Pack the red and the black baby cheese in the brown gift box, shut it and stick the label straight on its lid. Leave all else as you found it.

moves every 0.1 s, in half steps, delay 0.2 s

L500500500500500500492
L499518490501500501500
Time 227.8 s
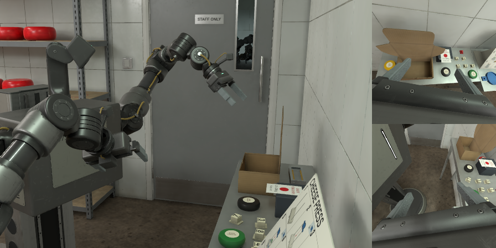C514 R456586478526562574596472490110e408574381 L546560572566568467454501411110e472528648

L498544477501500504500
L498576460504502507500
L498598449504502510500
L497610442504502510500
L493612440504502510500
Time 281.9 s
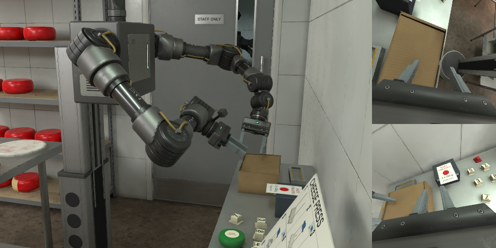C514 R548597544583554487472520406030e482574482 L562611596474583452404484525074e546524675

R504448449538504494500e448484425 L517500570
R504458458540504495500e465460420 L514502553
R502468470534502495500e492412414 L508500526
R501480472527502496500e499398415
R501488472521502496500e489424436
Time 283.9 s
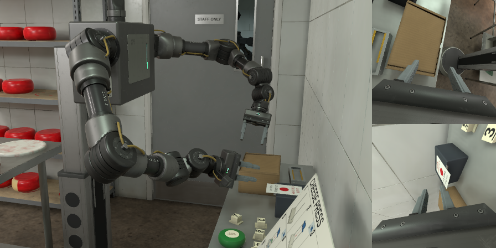C514 R555615525593523529478597494030e450577462 L565609610473583452405484525074e544521684

R503528503
hold
hold
hold
hold
R517504506
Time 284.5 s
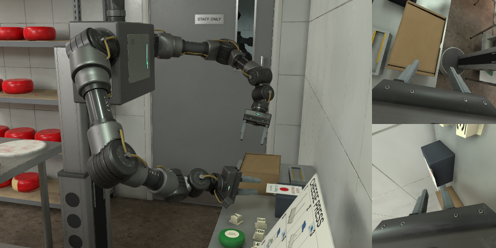C514 R556622526594518530480598505030e450582466 L565609610473583452405484525074e544521684

R532506511
R544508516
R545508515500502500500
R541508514
R532506511
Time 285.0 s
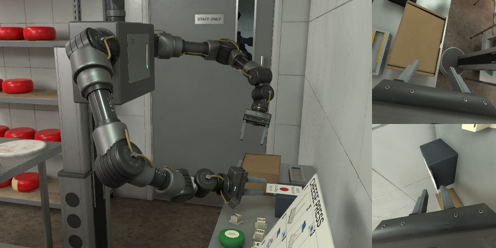C514 R563624528594518530480598505030e455584471 L565609610473583452405484525074e544521684

R518502507
R507502502
hold
R499500499500500500470
hold
hold
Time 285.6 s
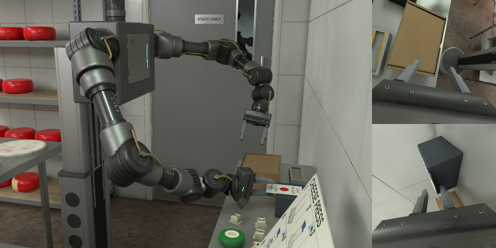C514 R568625530594518529480598505030e459584474 L565609609473583452405484525074e544521684

hold
hold
hold
hold
hold
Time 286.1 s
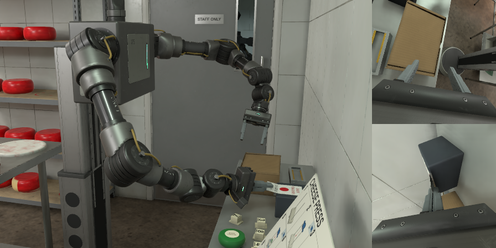C514 R568624530594517529480598505000e459584474 L565609610473583452405484525074e544521684

R490478504 L507502493500492497460
R481452507 L513504488497484494460
R469432511 L516506485497476491460
R464428512 L516504485497474491460
R450430526e481486471 L517506483497474491460
R438430543e479494481 L522506482497474491466
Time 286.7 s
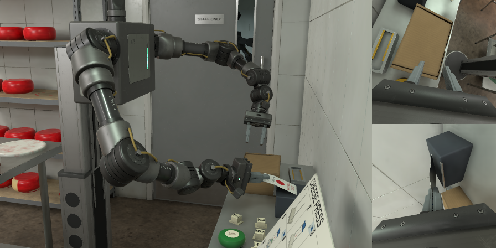C514 R563614531594518529479598505000e456581469 L568610607484584448401489512034e543523686

R438438565 L520508483497474491500
R451450588 L519506485496474490500
R484472607 L517508486496474490500
R513494618 L519508488497476491500
R533508621e550544610 L520506486497478491500
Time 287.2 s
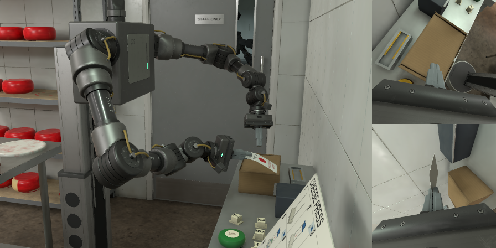C514 R551601548594518529479598505000e454586473 L572612603502583444401496491000e541528689

R537514620e551536614 L516506488497482494500
R537514617e547526616 L509504492499488496500
R533512615e542520613
R528510601e535512600
R521508577
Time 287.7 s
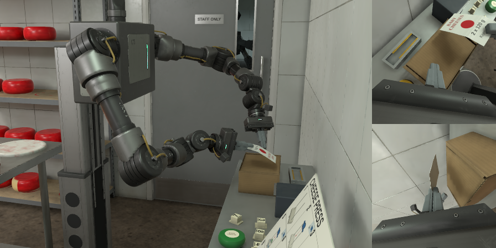C514 R560603577594518529480598505000e466594500 L576613600513582444403500478000e540530689

R513504543 L500498500
hold
hold
hold
hold
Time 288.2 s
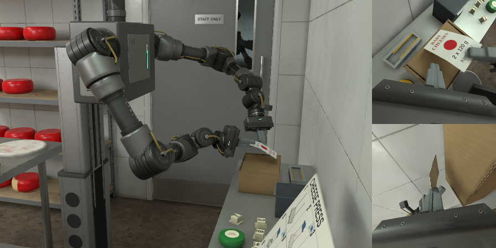C514 R563604588594518529480598505000e469595511 L576613601513582444402500478000e540530690

hold
R500522500 L500522500
R497544500 L499540499
R496554501501500501500 L499544499
R496546501503500503500 L500530500
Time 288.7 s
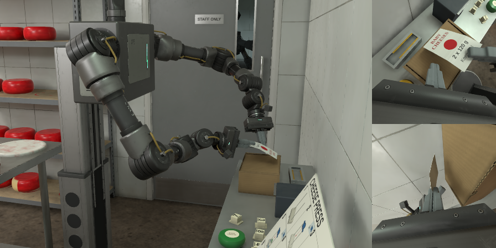C514 R563608588594518529480598505000e468595511 L576617600513582444402500478000e540533689

R494538500503500509500 L500522500
R493532501504500516500 L499520501
R494530500505500523500 L500518500
R494528500507500524513 L500518500
R499520499502500517500 L500520500
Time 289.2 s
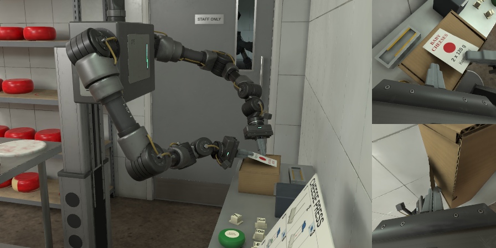C514 R562618588592526530471595508000e466597512 L576622600513582444402500478000e540536688

hold
R503504500500500503500
R500502500
R486496505
R467488509
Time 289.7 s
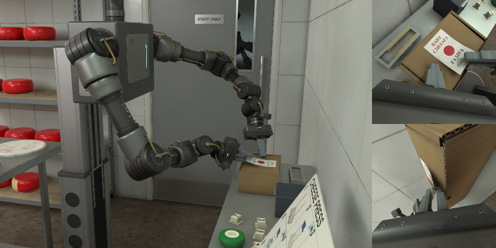C514 R561620588590532530464593510013e466597512 L576622600514581443402501478000e540536688

R459482512e484506498
R464482509
R481488507
R494496503
hold
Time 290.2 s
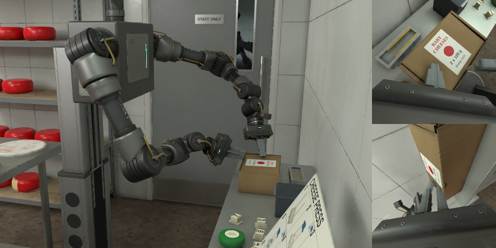C514 R552616590590532530464593510013e463598511 L576622600514581443402501478000e540536687

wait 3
R506502500
R506504500
hold
R504502499
hold
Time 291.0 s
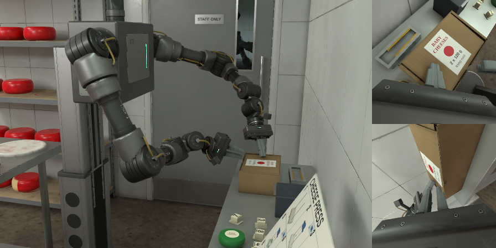C514 R553616591590532530464593510013e463598512 L576622600514581443402501478000e540536688

hold
R526488495497500503487
R550478491493498507500
R574484485486496517500
R584504481480494525500
R590512478475494529500
R587516478474494531500
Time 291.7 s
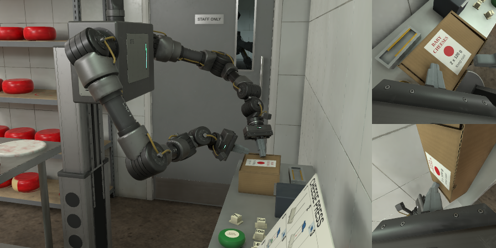C514 R560613589588537530460591505000e469595511 L576622600514581443402501478000e540536688

R582514479475494529500
R577516479477494528500
R555522486484494521500
R536528491490496513500
R517532495
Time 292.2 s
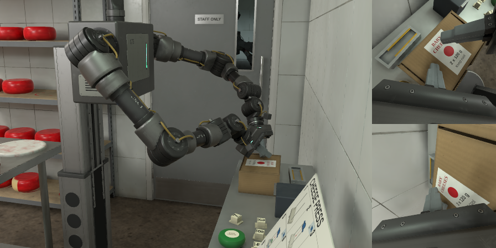C514 R582616584574564522439577484000e486583518 L576622600514581443402501478000e540536688

R510530496
R503522500
R494512503
R481510507
R469512511
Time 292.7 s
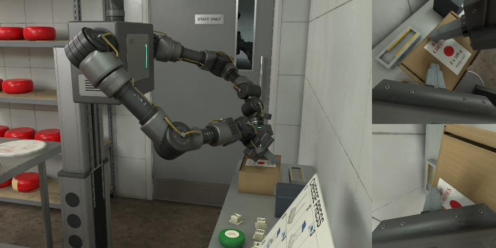C514 R585621583572566521437575481000e487582520 L576622600514581443402501478000e540536687

R454512513
R447514514
R443514516
R443514516
R442514517
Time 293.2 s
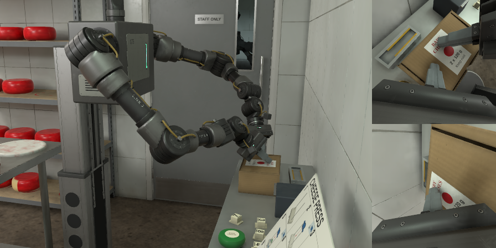C514 R576621585572566521437575481000e483586517 L576622600513581443402501478000e540536688

R443512516
R447512517
R454512513
R464512512
R474512508
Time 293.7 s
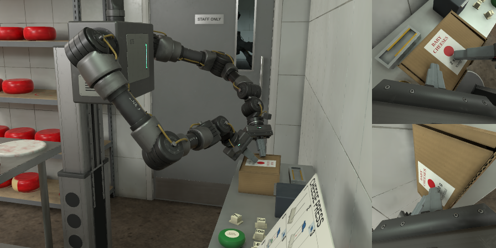C514 R565622588573566521437576481000e479589514 L576622600513581443402501478000e540536688

R484512507
hold
hold
R494510503
hold
